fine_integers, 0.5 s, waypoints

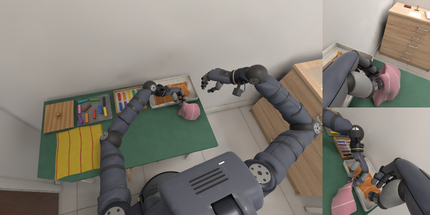R 479 -247 280, 8 17 -98, 79 59 16, 14, tips 15 32 124, 21 62 125, 4 62 126, -13 62 121, -28 64 109. L 525 -167 103, -57 -41 -71, -59 81 0, 0, tips 15 -42 123, 21 -55 125, 4 -56 125, -13 -52 122, -28 -54 110. Base. Camera 110 106 924, 45 -16 -88, -28 -96 3
47891,-24735,27981,-13843,-28024,-2908,1427,1473,3234,12424,2104,6155,12510,356,6168,12556,-1281,6200,12135,-2768,6403,10919,52512,-16735,10293,7330,-22642,2983,0,1485,-4163,12303,2076,-5531,12498,401,-5637,12459,-1291,-5193,12184,-2809,-5367,10952,0,0,0

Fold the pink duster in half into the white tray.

46729,-28439,26437,-15249,-26017,-3380,2663,1467,2610,12424,2106,6752,12510,355,6808,12556,-1281,6835,12135,-2772,7004,10921,51605,-14550,12736,8230,-23450,2995,0,1590,-4366,12301,2063,-5332,12398,401,-5609,12454,-1292,-5184,12185,-2800,-5362,10953,2,3,-2
